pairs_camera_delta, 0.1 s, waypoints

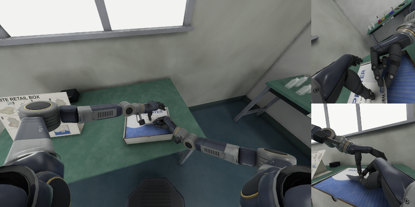R -3 127 667, -85 17 50, -11 -98 14, 0, tips 15 42 124, 17 54 125, 7 45 64, -10 43 57, -22 42 52. L 11 71 703, 31 49 81, -80 59 -5, 96, tips 17 13 123, 21 -106 124, 4 -106 125, -13 -107 122, -28 -104 102. Base. Head 0 48. Camera 1452, 0 -67 -74

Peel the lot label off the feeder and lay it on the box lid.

R: position x=+1 y=-1 z=+0 thumb thumb_x=+0 thumb_y=+1 thumb_z=+0 index index_x=+0 index_y=-1 index_z=+0 middle middle_x=+0 middle_y=+0 middle_z=-1 ring ring_x=+0 ring_y=+0 ring_z=-1 little little_x=+0 little_y=+0 little_z=+0 | L: position x=+2 y=+6 z=+5 rotation rx=+0.7 ry=+0.8 rz=-0.4 thumb thumb_x=-3 thumb_y=-1 thumb_z=+0 index index_x=+0 index_y=+0 index_z=+0 middle middle_x=+0 middle_y=+1 middle_z=+1 ring ring_x=+0 ring_y=+0 ring_z=+0 little little_x=+0 little_y=+0 little_z=+0 | base forward=+0 left=+0 turn_left=+0.0 | head pan=+0.1 tilt=-0.2
